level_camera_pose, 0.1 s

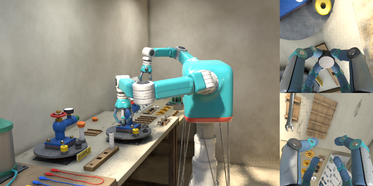R 28 331 2120, -14 99 1, -67 -10 73, 46, tips 0 -30 123, 30 0 123, 0 30 123, -30 0 123. L -96 450 1562, -1 100 -1, 100 1 -1, 26, tips 0 19 121, 19 0 121, 0 -20 121, -20 0 121. Base. Camera 605, 0 19 98, 100 2 0
R507583780486599501433490573046t500500500i500500500m500500500r500500500 L476612640499600499600501499026t500500500i500500500m500500500r500500500 B500500500

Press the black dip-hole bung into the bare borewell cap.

Rt500499500m500501500 L486613652499600499600501502011t500482490i476501485m500523486r526501485
